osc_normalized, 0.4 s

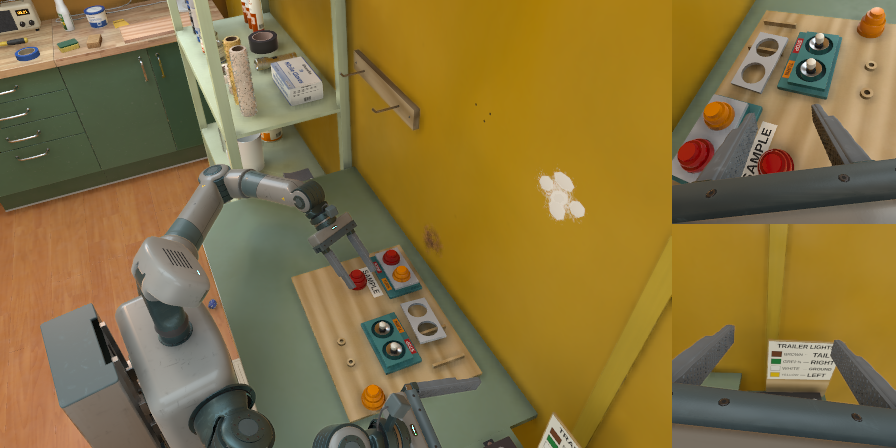R 421 -497 1230, 93 -22 -29, -25 -97 -5, 128. L 551 93 948, 18 -71 -68, -97 -24 0, 72. Base. Camera 27 -756 2064, 35 65 -68, 85 -52 -5

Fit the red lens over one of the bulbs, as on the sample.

[0.000, 0.003, 0.001, 0.000, 0.000, 0.000, -1.00, 0.035, 0.220, -0.046, -0.006, 0.000, 0.047, -0.13, 0.000, 0.000, 0.000]
